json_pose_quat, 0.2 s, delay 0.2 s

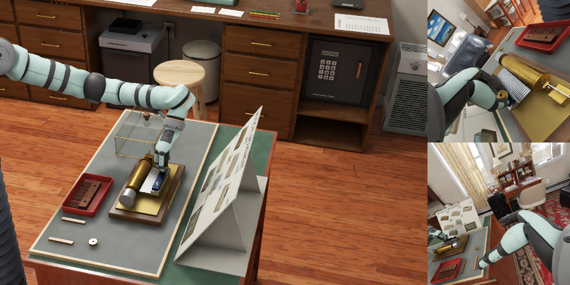R 411 -136 1079, -5 91 -41, 99 0 -10, 81, tips 13 -10 103, 18 89 104, 3 90 105. L 488 464 899, 1 0 -100, -28 96 0, 15, tips 12 -25 104, 19 -52 106, 3 -53 105. Base. Camera 1328 -485 1894, -46 67 -58, 81 59 4
{"right": {"position": [0.411, -0.136, 1.079], "rotation": [0.413, -0.612, -0.576, -0.351], "gripper": 0.081, "thumb": [0.013, -0.010, 0.103], "index": [0.018, 0.089, 0.104], "middle": [0.003, 0.090, 0.105]}, "left": {"position": [0.488, 0.464, 0.899], "rotation": [0.003, -0.143, 0.990, -0.001], "gripper": 0.015, "thumb": [0.012, -0.025, 0.104], "index": [0.019, -0.052, 0.106], "middle": [0.003, -0.053, 0.105]}, "base": [0.000, 0.000, 0.000]}

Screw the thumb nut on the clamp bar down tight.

{"right": {"position": [0.412, -0.136, 1.079]}, "left": {"position": [0.490, 0.464, 0.900], "rotation": [0.002, 0.124, 0.992, -0.001], "gripper": 0.000, "thumb": [0.014, -0.037, 0.101], "index": [0.018, -0.042, 0.103], "middle": [0.004, -0.048, 0.103]}}
